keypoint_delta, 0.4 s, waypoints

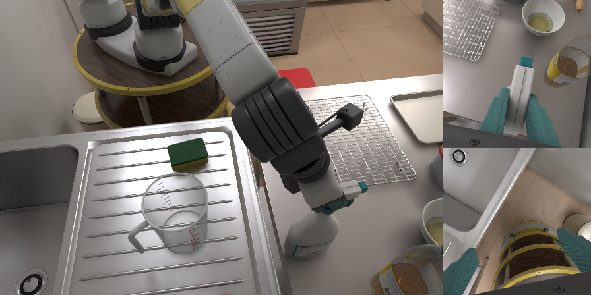R -564 373 604, 0 100 0, -79 0 62, 110. L 179 485 265, 49 86 11, 20 1 -98, 24. Camera 750, -2 79 61, 100 3 0

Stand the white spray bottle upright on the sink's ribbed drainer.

R500500501500499500500500500 L491403524493501497510502451
